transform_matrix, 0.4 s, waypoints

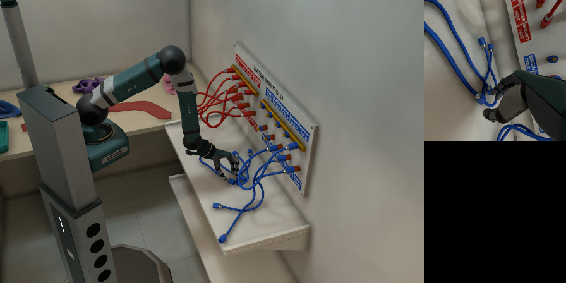R 456 -311 836, -1 -46 -89, 99 -13 5, 34, tips 15 22 124, 21 72 125, 4 72 126. Base. Camera -600 -1247 2046, 58 56 -59, 70 -72 0
matrix: 0.136 0.991 -0.013 0.456 0.880 -0.127 -0.459 -0.311 -0.456 0.051 -0.889 0.836; gripper: 0.034; thumb: 0.015 0.022 0.124; index: 0.021 0.072 0.125; middle: 0.004 0.072 0.126
base: 0.000 0.000 0.000

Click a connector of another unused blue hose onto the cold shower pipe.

matrix: 0.108 0.994 0.007 0.468 0.873 -0.091 -0.479 -0.307 -0.475 0.058 -0.878 0.797; gripper: 0.025; thumb: 0.016 0.031 0.122; index: 0.021 0.066 0.124; middle: 0.004 0.068 0.124
